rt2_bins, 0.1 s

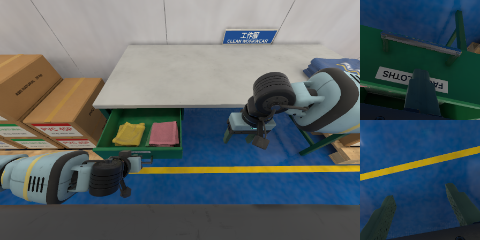R 415 -204 880, 0 0 -100, 0 100 0, 71. L 402 196 747, 57 0 -82, -2 100 -1, 0. Base. Head 0 52. Camera 202 0 1266, 61 0 -79, 0 -100 0

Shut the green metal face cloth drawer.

0 128 128 128 128 128 128 91 131 127 127 128 128 128 255 128 128 128 128 128
